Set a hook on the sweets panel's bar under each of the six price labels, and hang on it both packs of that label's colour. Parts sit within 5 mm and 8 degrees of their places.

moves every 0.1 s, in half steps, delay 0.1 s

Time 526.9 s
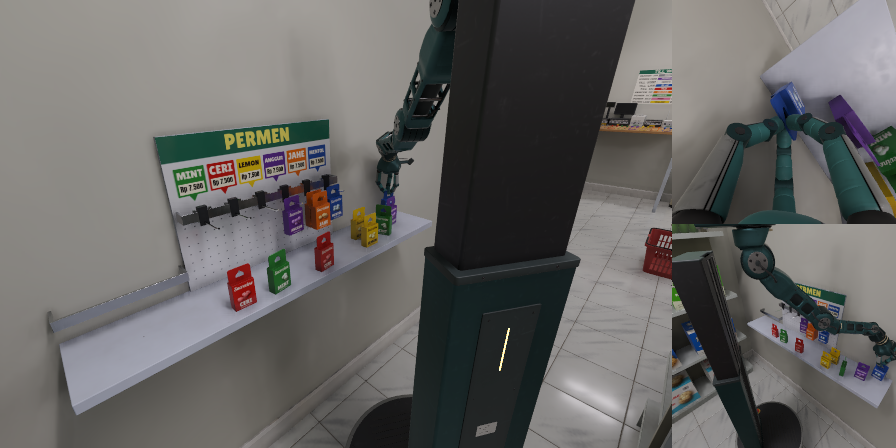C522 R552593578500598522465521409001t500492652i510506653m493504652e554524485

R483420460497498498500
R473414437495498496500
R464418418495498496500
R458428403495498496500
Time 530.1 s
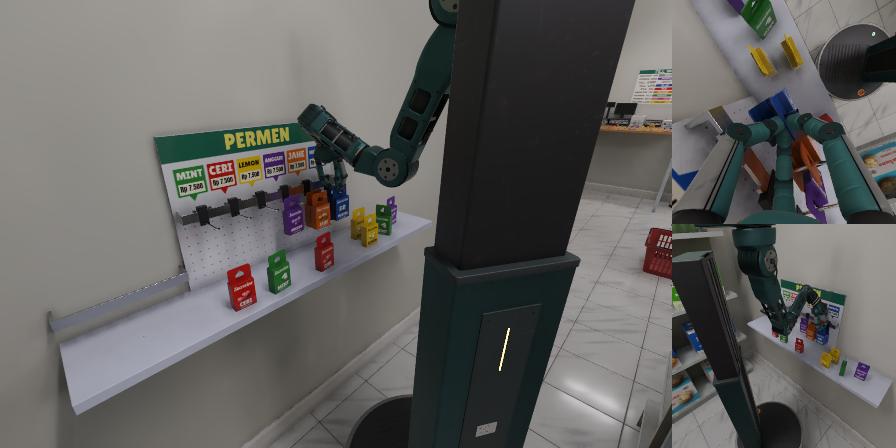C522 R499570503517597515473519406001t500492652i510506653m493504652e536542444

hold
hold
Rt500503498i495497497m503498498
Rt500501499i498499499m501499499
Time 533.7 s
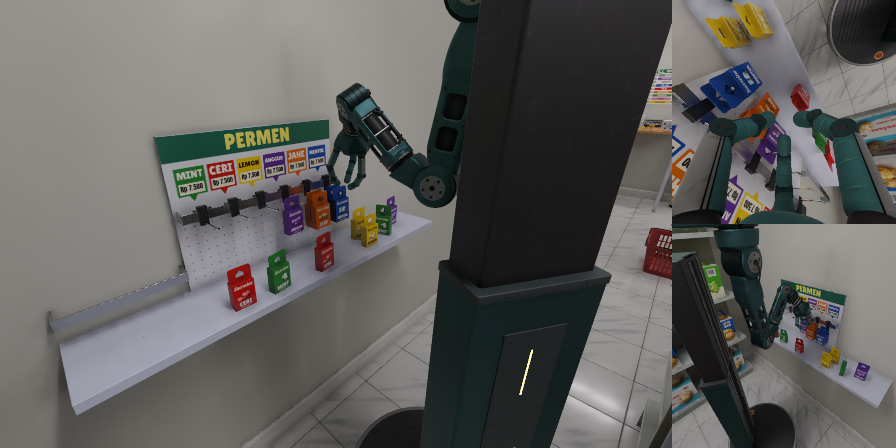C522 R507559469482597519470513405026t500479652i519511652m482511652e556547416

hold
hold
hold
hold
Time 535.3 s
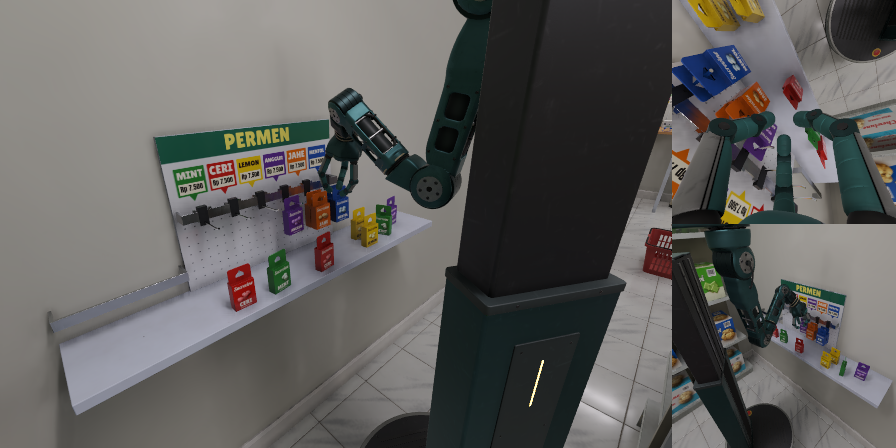C522 R498567471481597511476507403026t500479652i519511652m482511652e553546417

R462606507486486505500
R469594504489488504500
R478574503492492504500
R483550502496496502500
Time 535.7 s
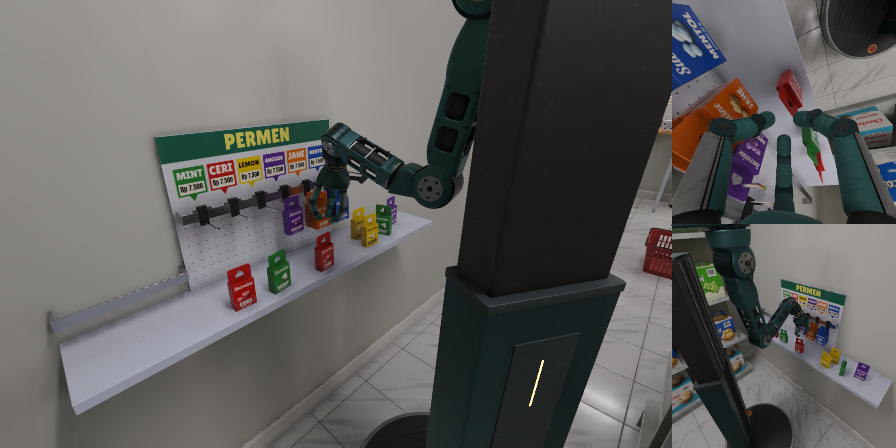C522 R491587472478598501485497401026t500479652i519511652m482511652e553546417

R492524501499498502500
R497508500
hold
hold
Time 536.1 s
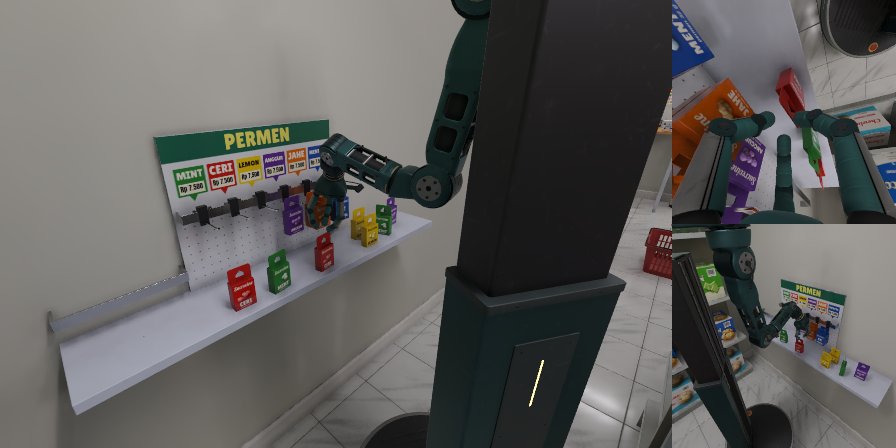C522 R489591472478597500486497401026t500479652i519511652m482511652e553546417

hold
R500520500t500503500i498499500m502499500
R500538500500502497500t500505500i496498500m503498500
R503536500t500505500
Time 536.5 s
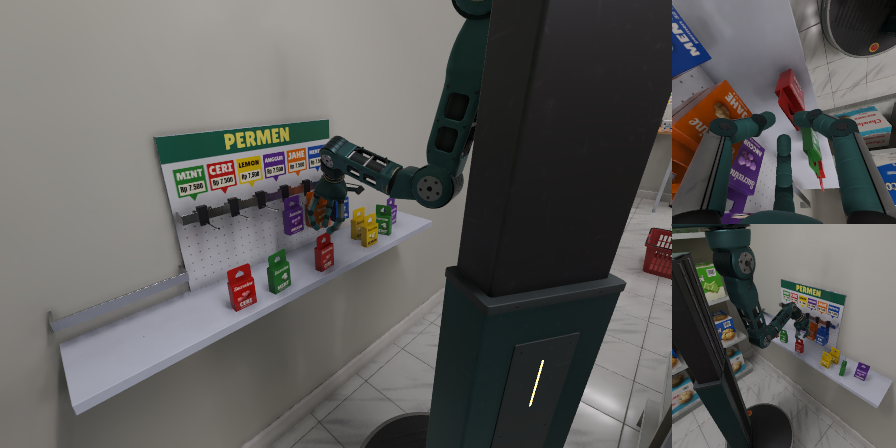C522 R490595472478598500485497401023t500481653i518510652m483510652e553546417

R502520501500500500500t500505500i496498500m504498500
R500510500t500505500i496498500m504498500
Rt500505500i496498500
Rt500505500i496498500m504498500
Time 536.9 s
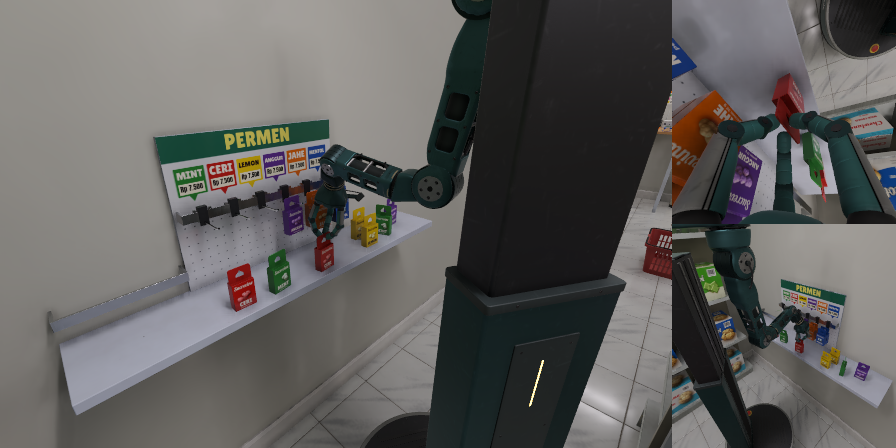C522 R490597472478598500485497401012t500487653i513508652m487508652e553546417

Rt500505500i496498500m504498500
Rt500505500i496498500m504498500
Rt500505500i496497500m504498500
Rt500500499i500500499m504498500
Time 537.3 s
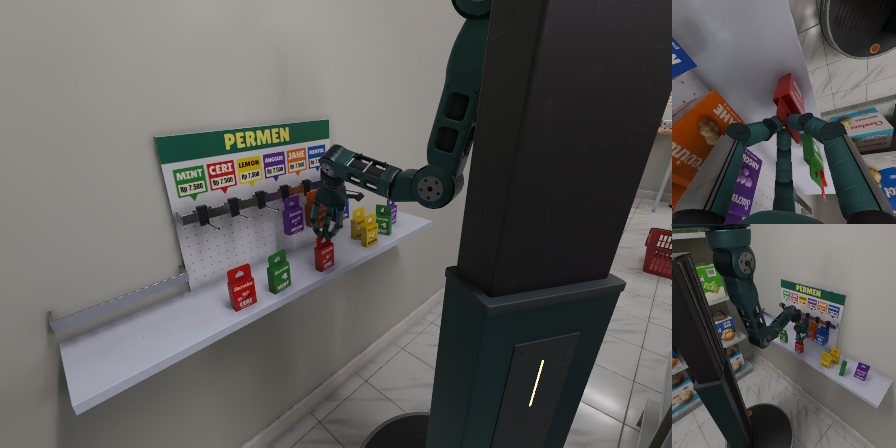C522 R490597472478598500485497401004t500492653i511506653m491505653e553546417

Rt500499499i500500499m505497500
hold
Rt500506498i493496497m504498497
Rt500508498i491495497m505497496
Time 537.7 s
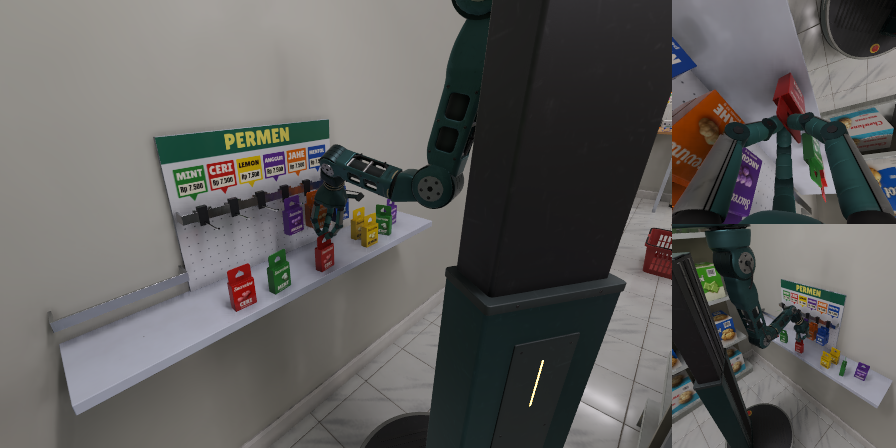C522 R490597472478598500485497401002t500492652i511506653m493504653e553546417

hold
R500496500
R500478497i493496496
R498456493498500499500
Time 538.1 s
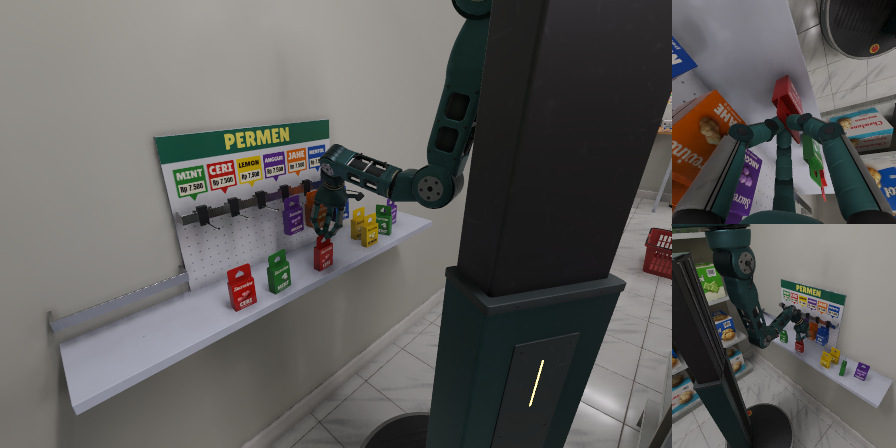C522 R490596472478598500485497401001t500493653i510506653m493504653e553546417

R490432480498500496500
R481414463496502495500
R467404445494502495500
R455406431492502494500
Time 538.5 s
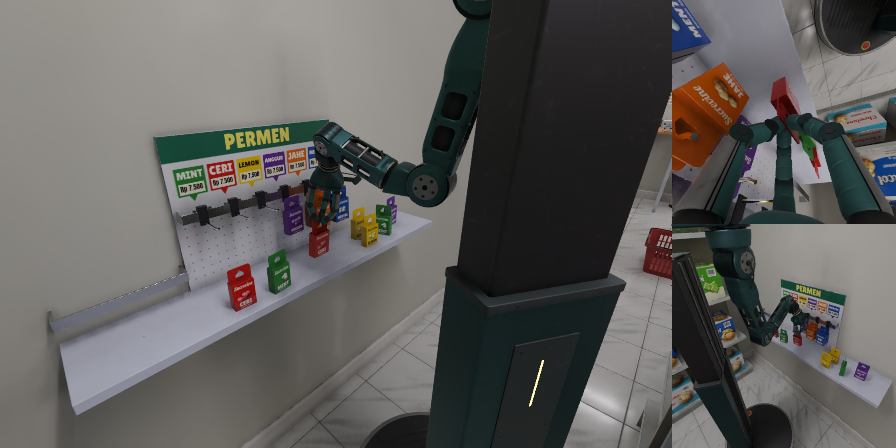C522 R486579464481598498484495401001t500493653i510506653m493504653e548545418

R438420423494500495500
R423438419495500496500
R407466420495502496500
R396488429494506495500
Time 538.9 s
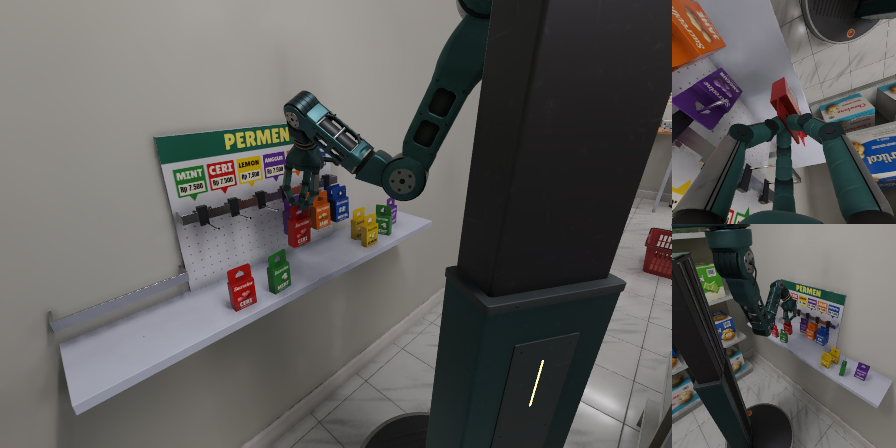C522 R468566446484599495482492402001t500493653i510506653m493504653e532540418

R396504449493510492500
R406510472492514491500
R426508492493512492500
R450504503494508495500
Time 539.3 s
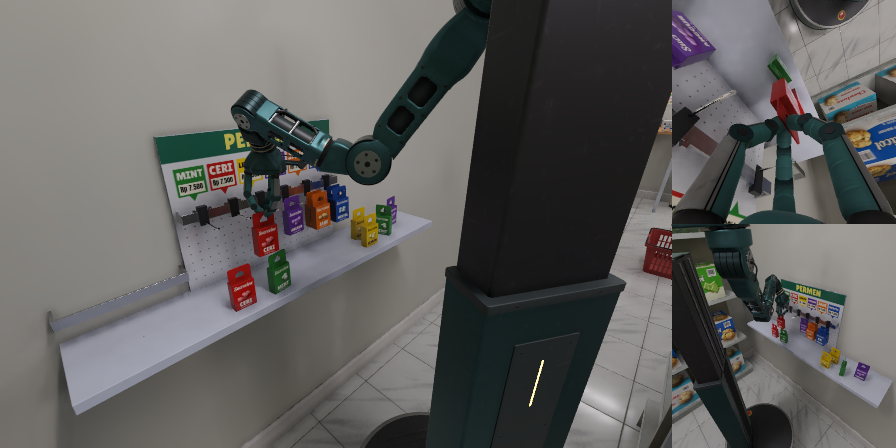C522 R451567440490599492474489404001t500493653i510506653m493504653e514530418

R476502505
hold
hold
hold
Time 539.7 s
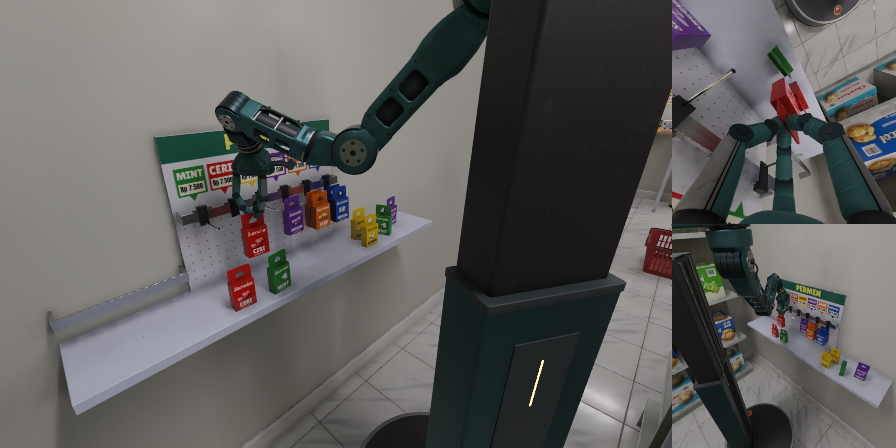C522 R448567441490599490473488405001t500493653i510506653m493504653e511527419

hold
hold
R494500511504498501500
R488500519507494500500
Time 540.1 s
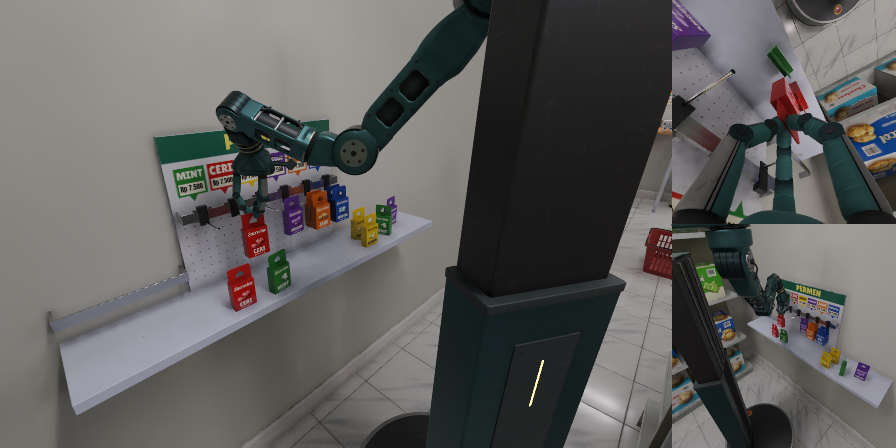C522 R447568442490599491473489404001t500493653i510506653m493504653e511527419

R484502521
R482504521503498502500
R480504523505500504500
R478504523505500504500
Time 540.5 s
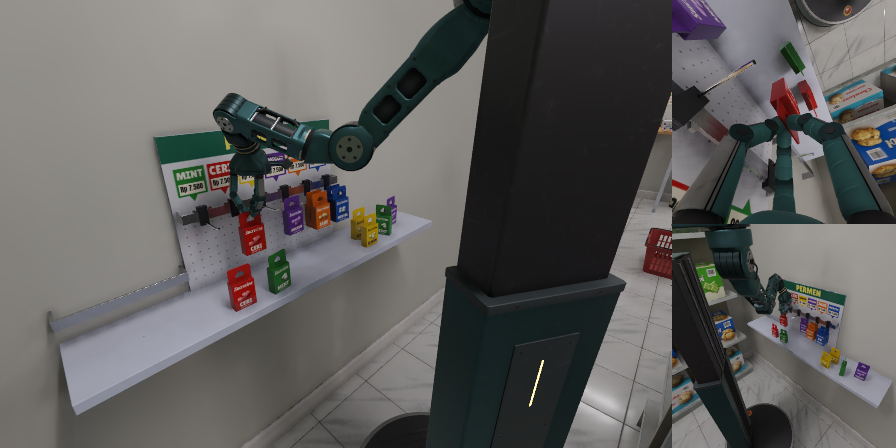C522 R443569447489599495475492403001t500493653i510506653m493504653e508525420

R476504525505500506500
R475504526508500509500
R479506524510500510500
R482506521508500509500
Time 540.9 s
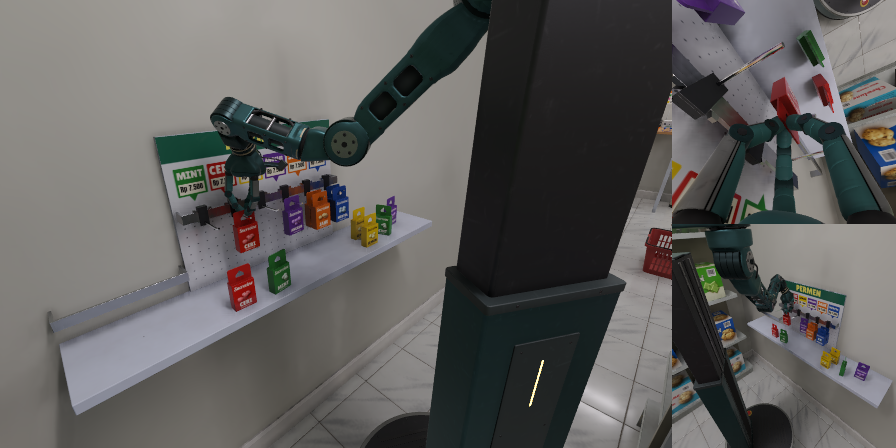C522 R438570452483599500476496403001t500493653i510506653m493504653e507523421

R488506513
R496504505
hold
hold
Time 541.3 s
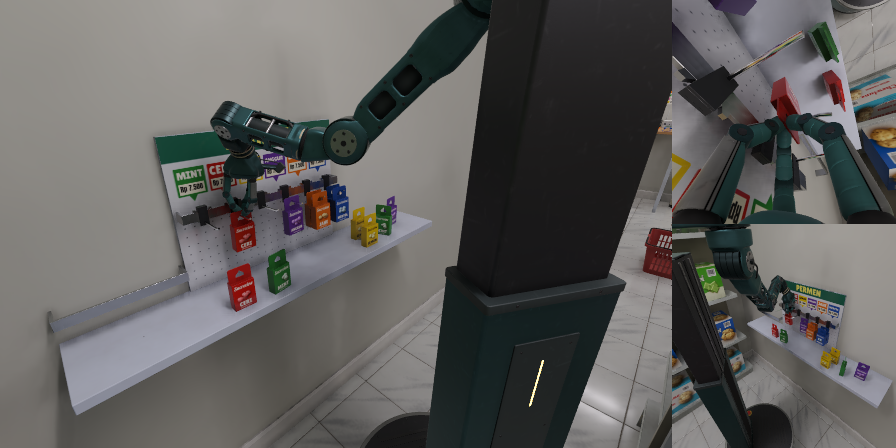C522 R437571454482598501476497403001t500493653i510506653m493504653e507523422

hold
R500500500
Rt500504498i494497498m504498498
Rt500501499i498499499m501499499
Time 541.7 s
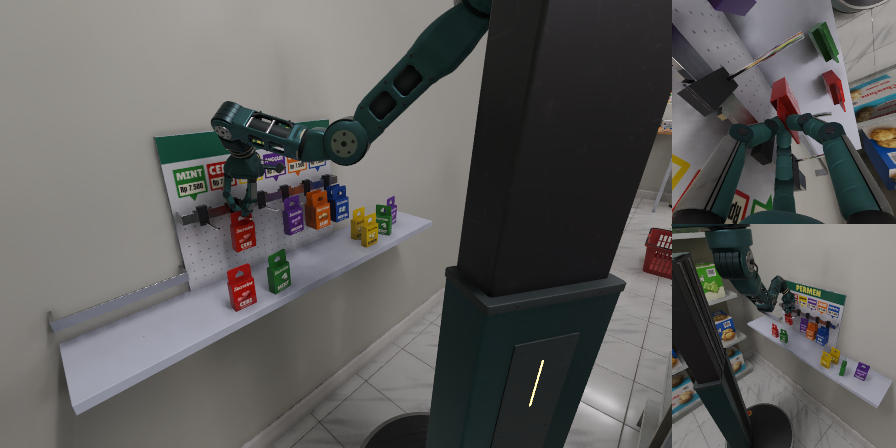C522 R437571454482598501476497403002t500493653i510506653m493504653e507523422

Rt500499500i501500500m499500500
Rt500499500m499501500
Rt500498500i502501500m498501500
Rt500497500m498501500
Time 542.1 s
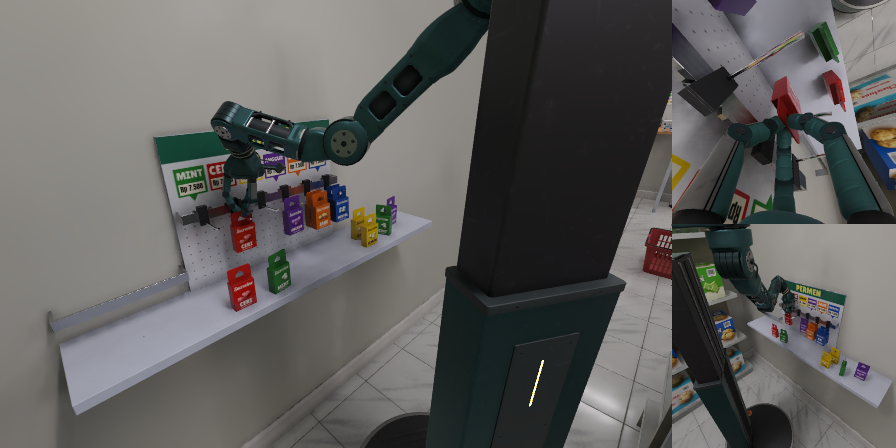C522 R437571454482598501476497403005t500492653i512507654m491505653e507523422

Rt500492499i505503499m495503499
Rt500488500i509505499m491505500
Ri507504499
Rt500494500i504502500
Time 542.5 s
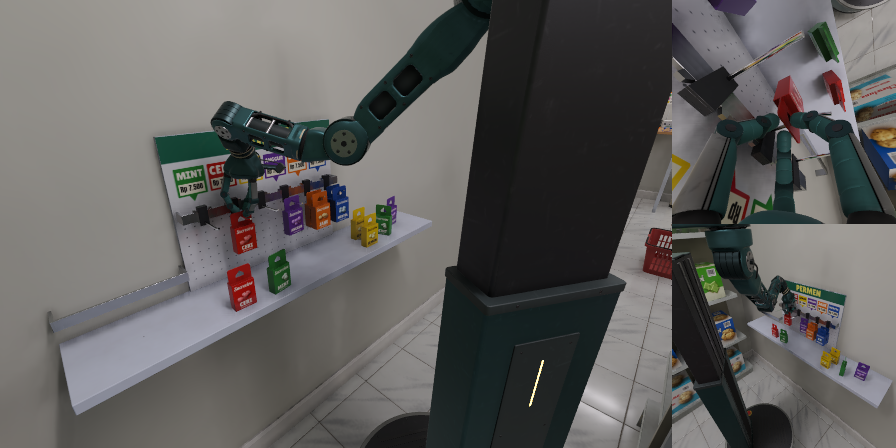C522 R437571454482598501476497403023t500481653i518511652m484509652e507523422

hold
Ri499500500
R500498500
R502484497
R506470495
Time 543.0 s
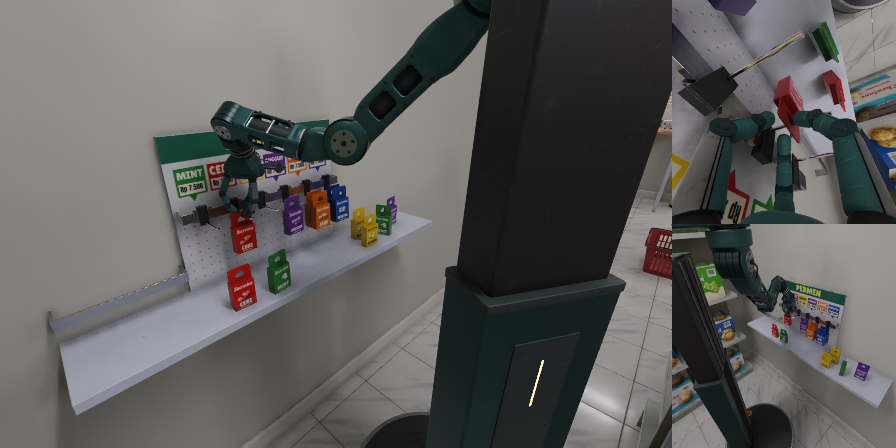C522 R437569453482598501476497403026t500479653i519511652m482510653e507523422

R514468488
R526476479500498500500
R548488466500496500500
R568498456500496503500
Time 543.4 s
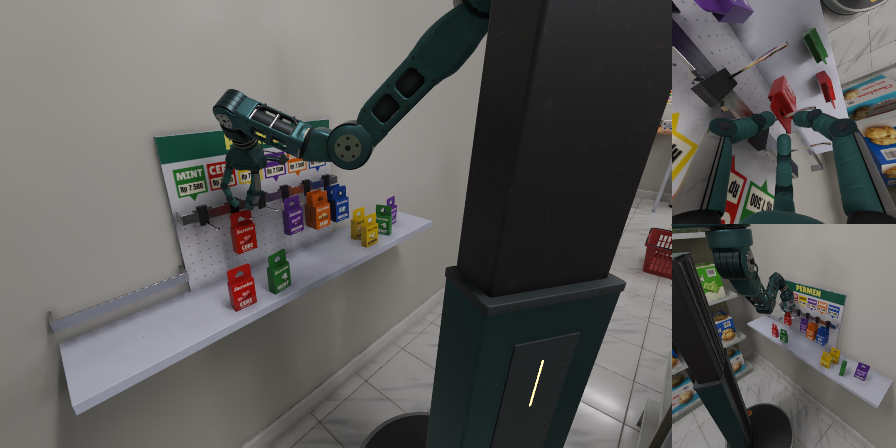C522 R442564449482598501477497403026t500479653i519511652m482511653e511527419

R586518452500494503500
R590538460500492503500
R571560479499492502500
R545574497500494500500
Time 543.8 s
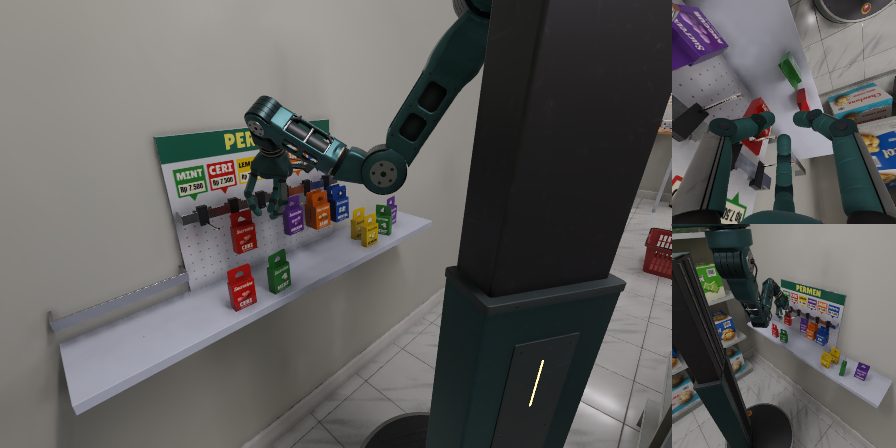C522 R460571441479598501482497402026t500479653i519511652m482511653e529539414

R515582514500496500500
R496584519500496500500
R486568515499496502500
R488546509
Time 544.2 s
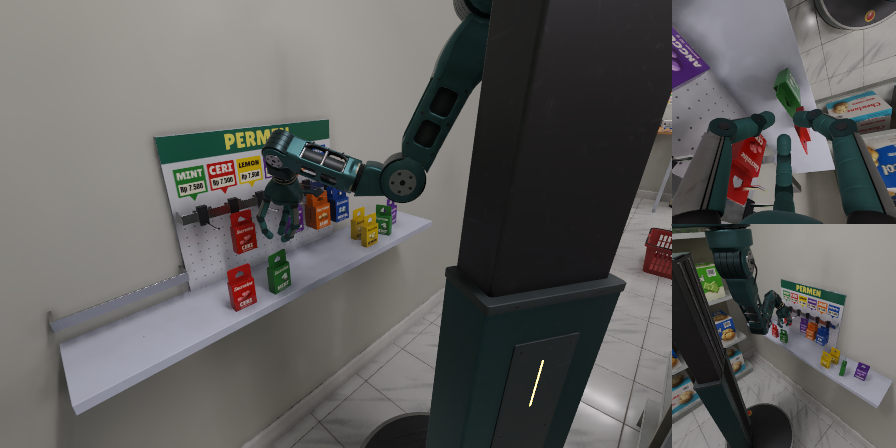C522 R460588444479598500485497401026t500479653i519511652m482511653e534541415

R492522504
R497506500502500501500
R500498500
hold
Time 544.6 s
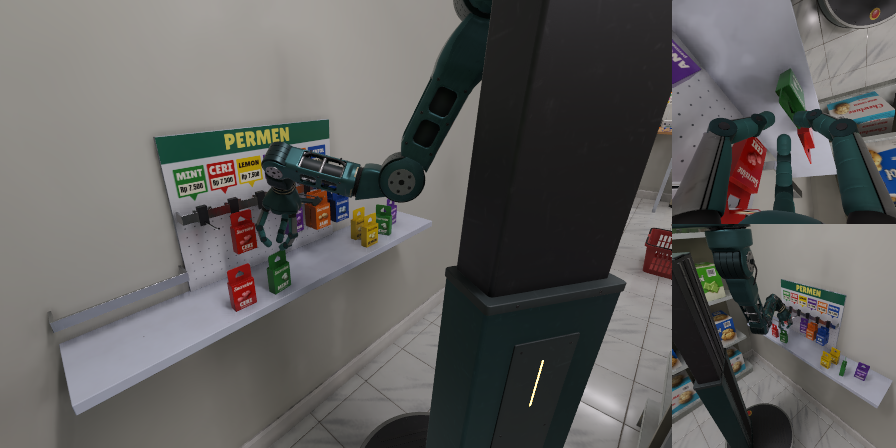C522 R460591444478598500486497401026t500479653i519511652m482511653e534541415

R500502500t500503500i498499500m503498500
R500520500500498500500t500505500i496498500m505497500
R501536498500496500500t500505500i496498500
R501532498500496500500t500505500i496498500m505497500
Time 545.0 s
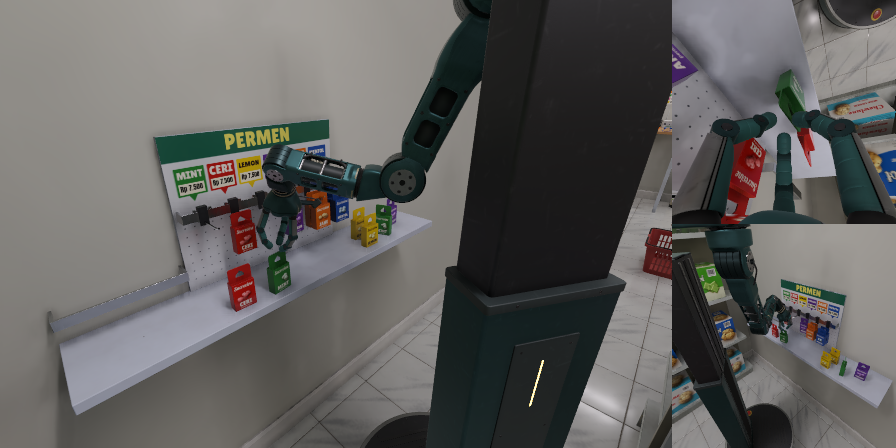C522 R460595444478598500487497401018t500483653i516509652m485508653e535542415

R500520500t500505500i496497500m505497500
Rt500505500i496497500m505497500
Rt500505500i495497500m505497500
Rt500505500i495497500m506497499
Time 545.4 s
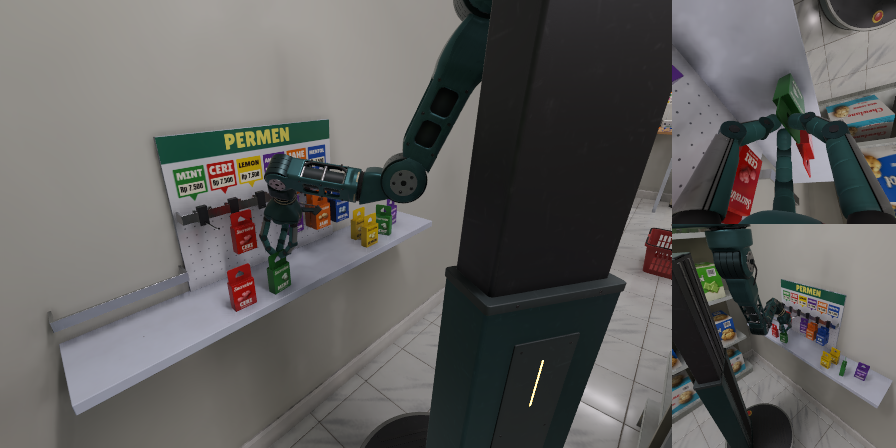C522 R459597444478598500488497401007t500489653i511507653m491505653e535542415

Rt500505500i495497500m506497499
Ri500500499
Rt500503498i494497497m505497497
Rt500504497i492496495m507496495
Rt500505497i491495496m508495495
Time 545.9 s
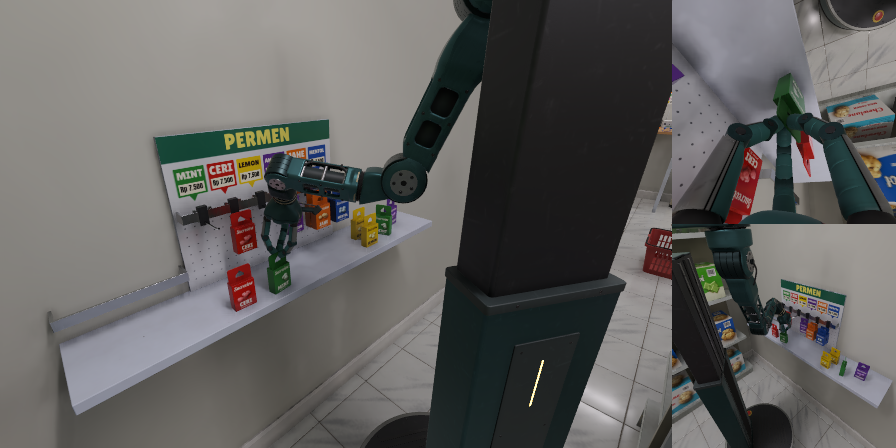C522 R460597444478598500488497401002t500492653i511506653m493504653e535542415

hold
hold
R501482498t500505498
R502464494
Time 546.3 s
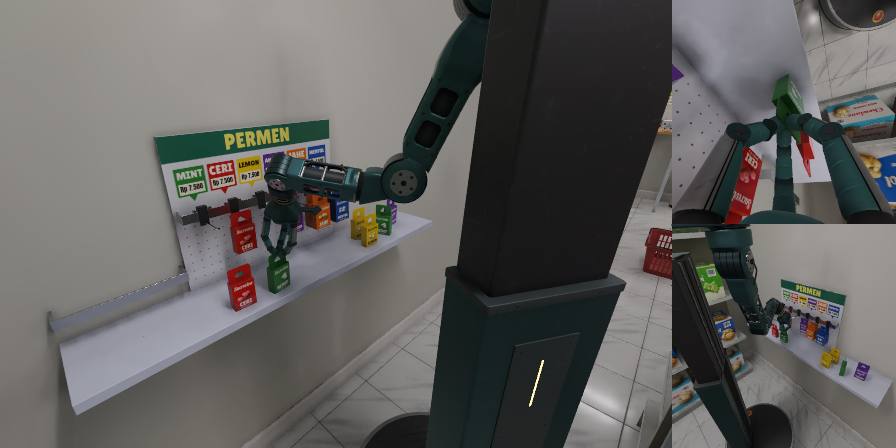C522 R460597444478598500488497401001t500492652i510506653m494504653e535542415

R507448478500500497500
R510438457498498496500
R507428438498498493500
R497424428496500492500
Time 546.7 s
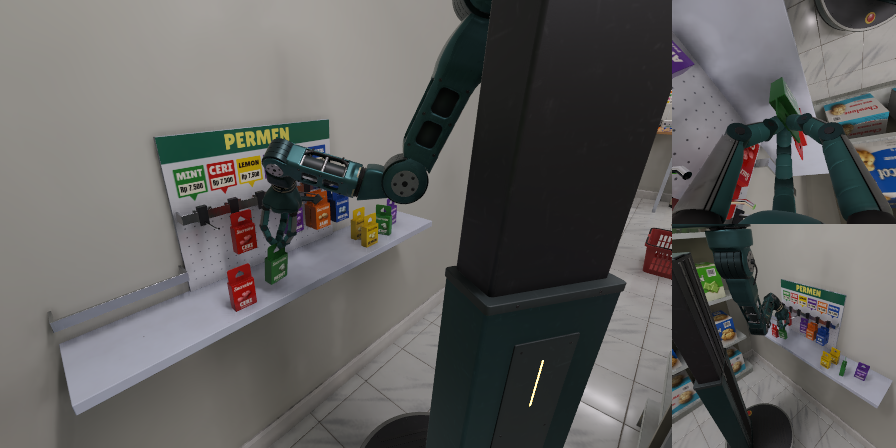C522 R461583436480598499489497401001t500492653i510506653m494504653e534542412

R476426432495502494500
R454436448493504492500
R429450469492508491500
R411462488492512491500
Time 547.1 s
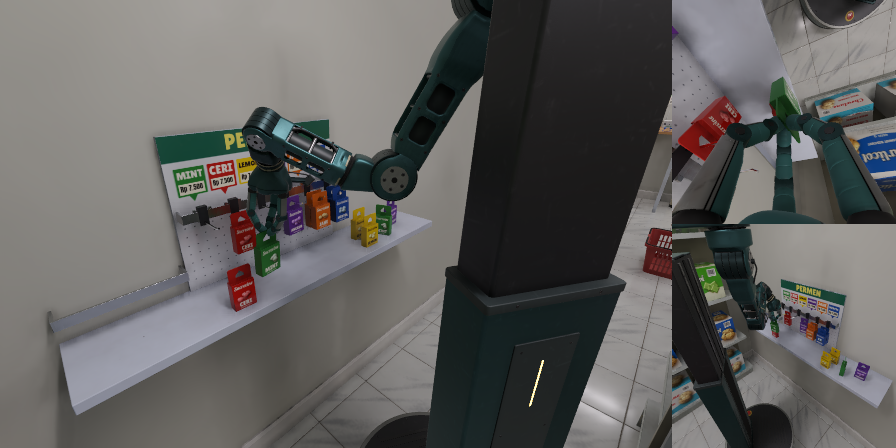C522 R455570425485599496486494401001t500492653i510506653m494504653e520535409

R408478503490514493500
R418490513492514494500
R442500514495512496500
R462502511497510498500
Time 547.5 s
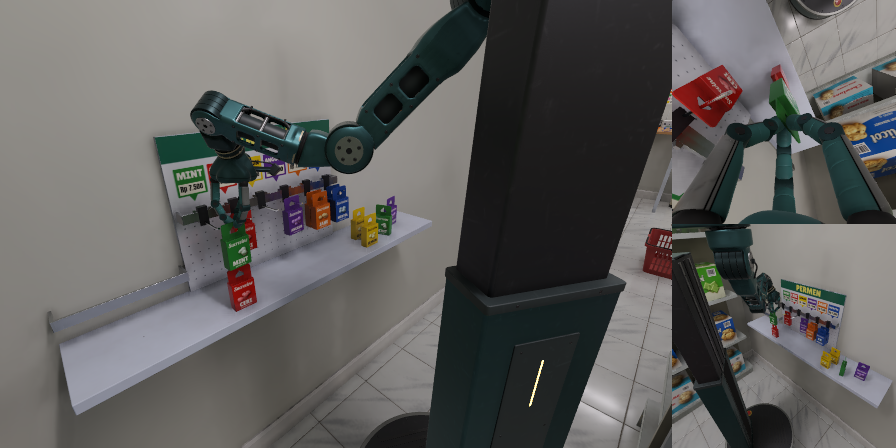C522 R437567426490599491476489404001t500492653i510506653m494504653e502520411

R484502505
R495500504
hold
R500500500
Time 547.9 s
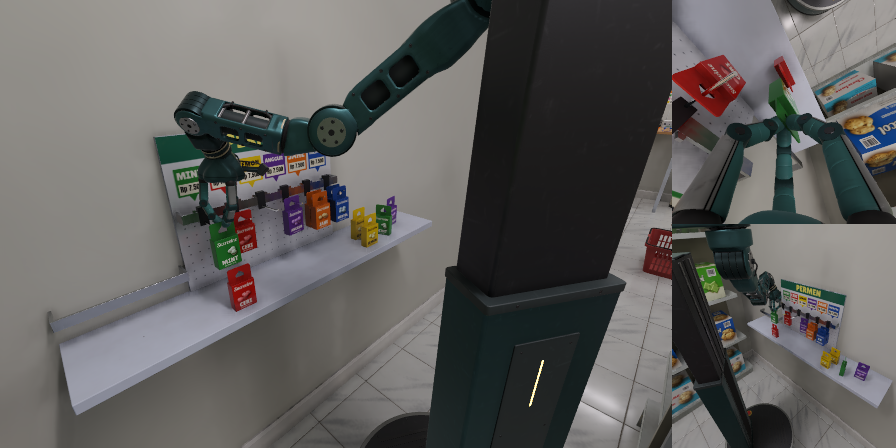C522 R433567427490599491473488404001t500492653i510506653m494504653e499517412

hold
R492500507502502501500
R484500515
R478500519
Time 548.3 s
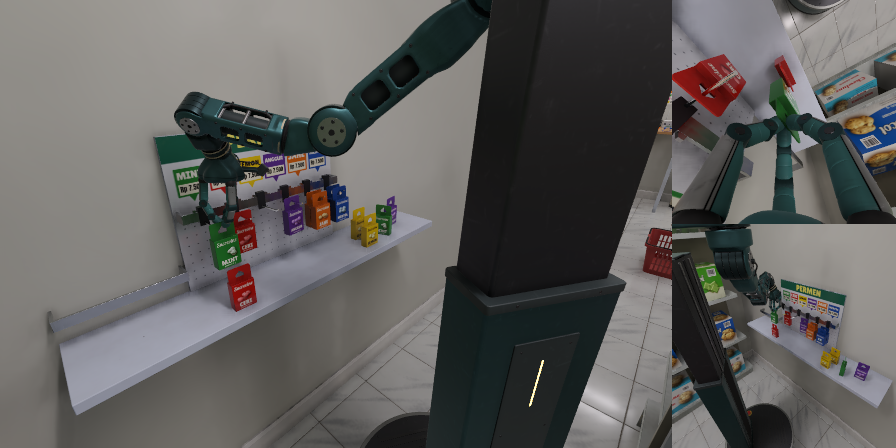C522 R431567428490599491472489405001t500492653i510506653m494504653e498515413

R480504520
R479504522503500502500
R479504522505500506500
R479504524508500509500
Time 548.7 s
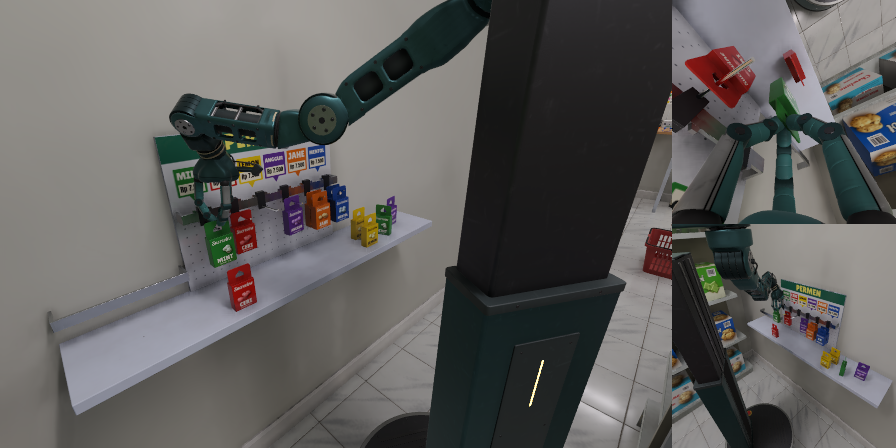C522 R427568433488599493472490404001t500492653i510506653m494504653e494510414

R478502526510502510500
R478504523510502510500
R480506520510500510500
R488506513
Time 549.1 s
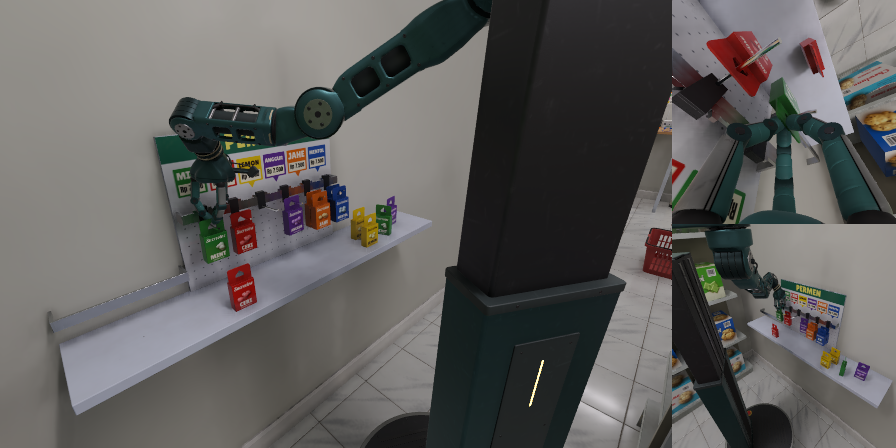C522 R422569438481598500472495404001t500492653i510506653m494504653e493509415

R496506505
R499502502502500501500
hold
hold
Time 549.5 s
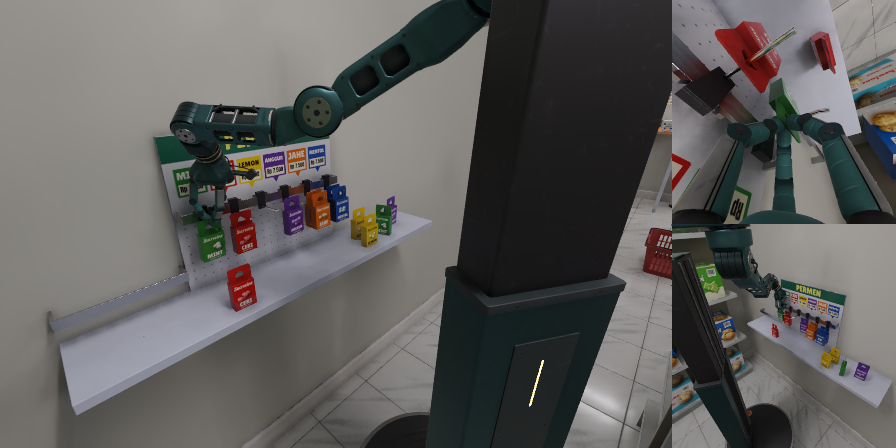C522 R421570438480598501472496404001t500492653i510506653m494504653e493508415

Rt500503498i494496497m505497497
Rt500497499i500500498m498501498
Rt500489500i506504499m491505500
Rt500487500i509505499m488507500
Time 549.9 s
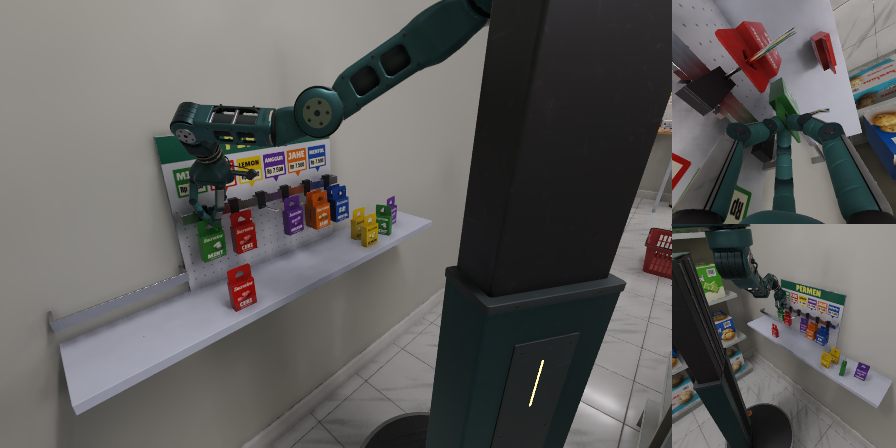C522 R421570438480598501472496404003t500491652i510506653m493504652e493508415

Rt500488500i509505500m488507500
Rt500495500i508504501m494504500
Ri506503501
hold
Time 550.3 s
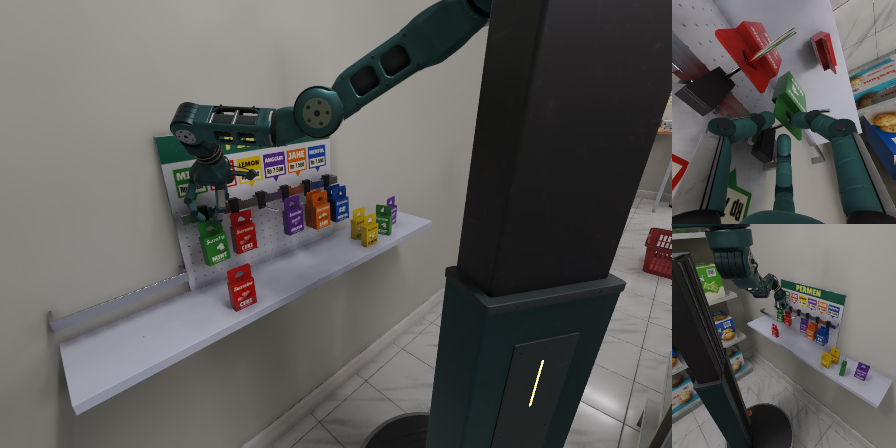C522 R421570438480598501472496404026t500478652i518510651m481511652e493508415

R501492498i504502501
R504478495i503502502
R509468492i500500501
R516466485501500498500i498499500
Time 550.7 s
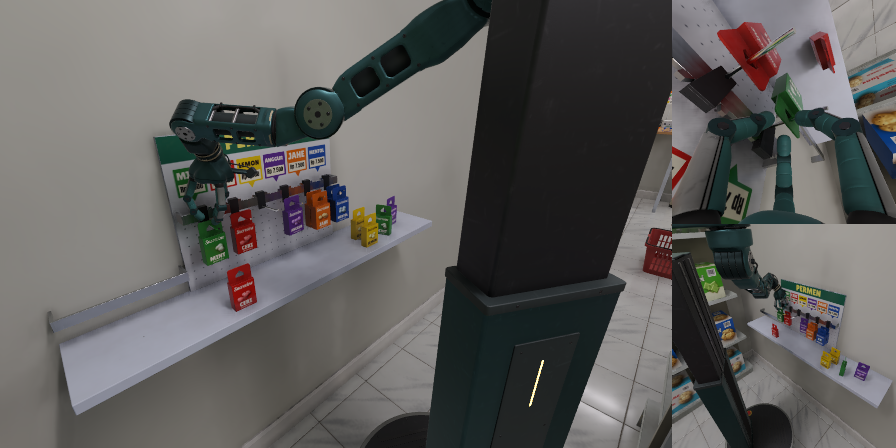C522 R422567438480598501472496404029t500478652i522512653m481511652e494510414

R530472470502502497500
R546480452504502498500i498499499
R557502441505504496500
R560528440506504495500i499499500
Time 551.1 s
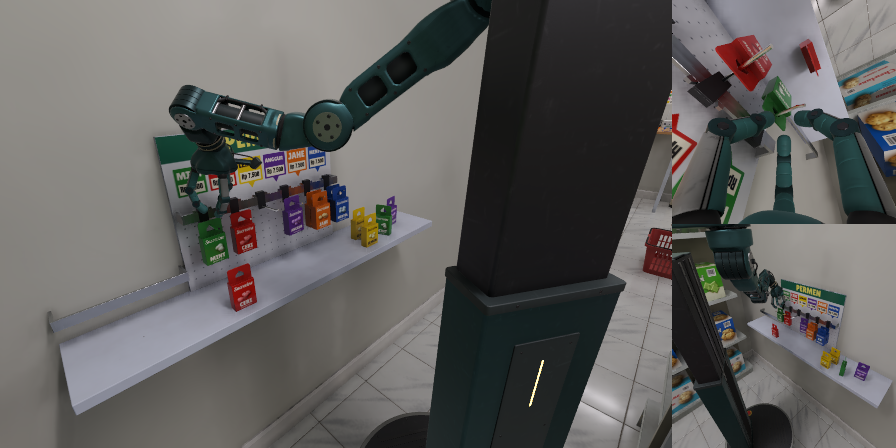C522 R431562429482598505471499404027t500478652i519511652m481511652e501519409

R551558453508504493500
R535584474508504493500
R518596496506504495500
R503592512505502496500
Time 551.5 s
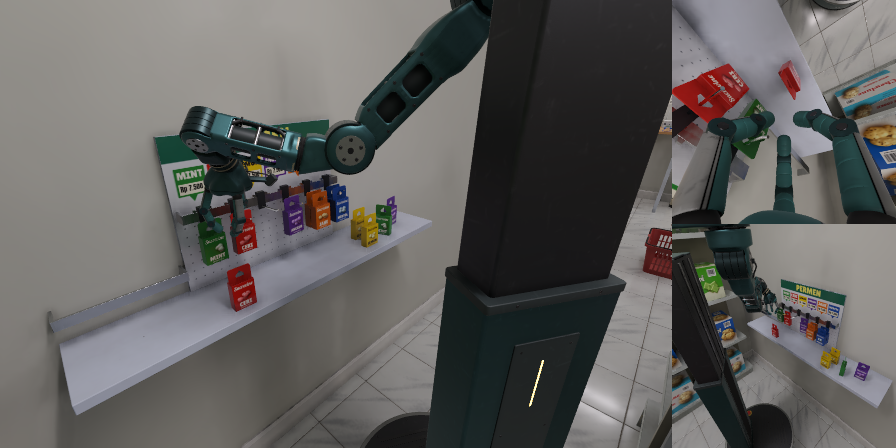C522 R439576422486598510468505405027t500478652i519511652m481511652e507525405

R498576519504502498500
R501554516502502497500
R504532508501502498500
hold
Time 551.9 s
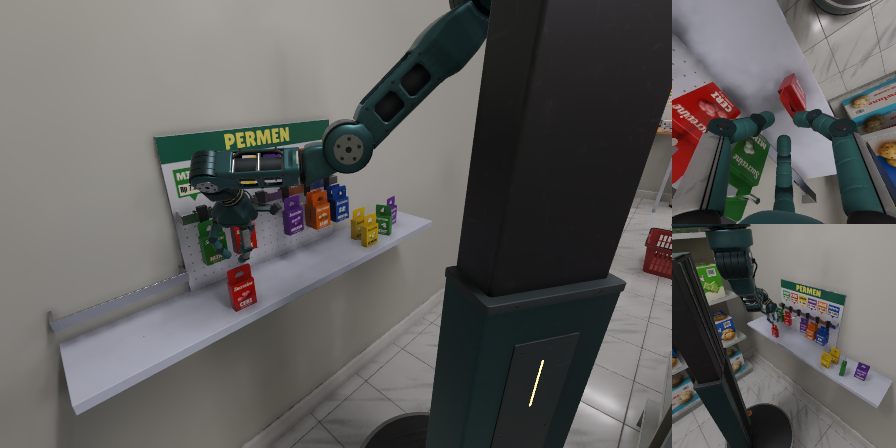C522 R439591426488598513467508406027t500478652i519511652m481511652e505523405

hold
hold
hold
R499518502t500503500i498499500m502499500
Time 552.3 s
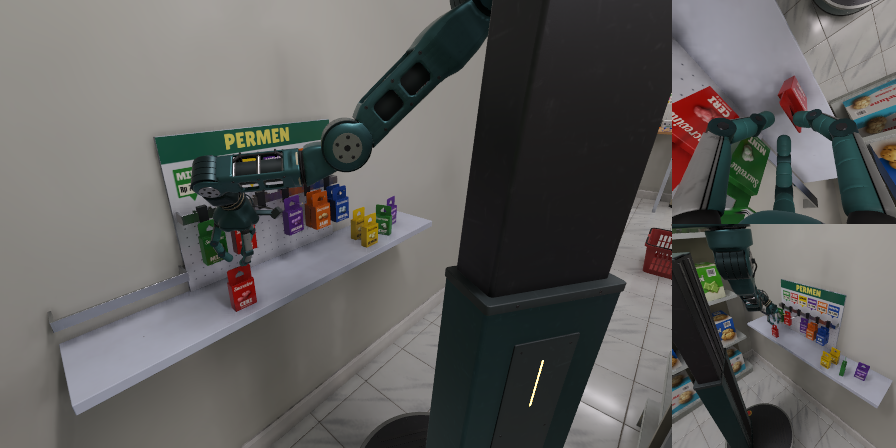C522 R439591426488598513466508406027t500478652i519511652m481511652e505523405

R500534500501498498500t500505500i496498500m504498500
R500530500
R500518500t500505500i496498500m504498500
R500508500t500505500i496497500m504498500
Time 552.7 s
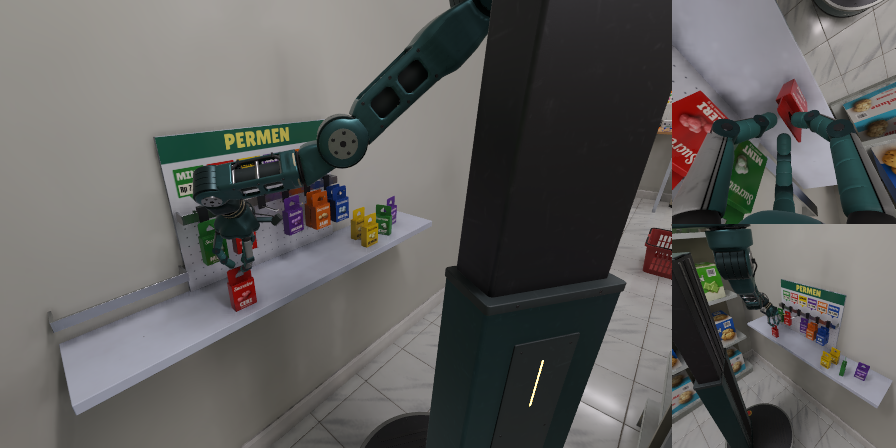C522 R439596426489598513467509406019t500483652i515509652m484509652e502520405

Rt500505500i496498500m504498500
Rt500505500i496497500m504498500
R500500500t500505500i495497500m504498500
Rt500505500m504498500
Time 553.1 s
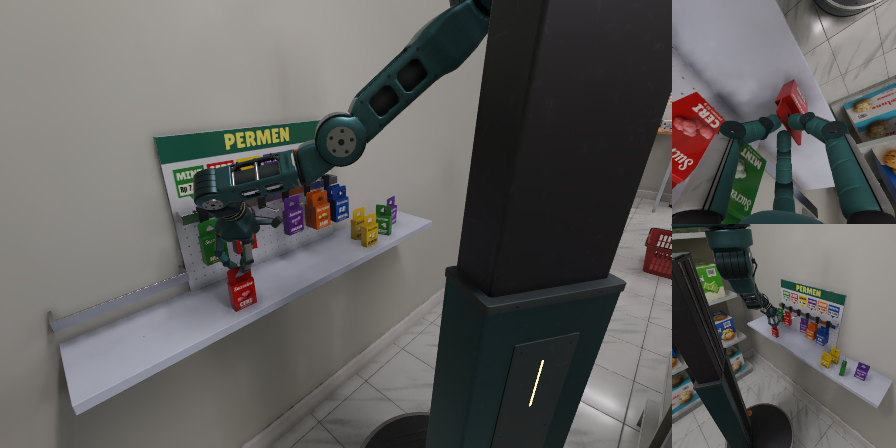C522 R439597426489598513467509406008t500489653i511506653m488507652e502520405

Rt500505500i499500500m504498500
Rt500506499m504497500
Rt500503499m505497500
Ri497498498m502499499
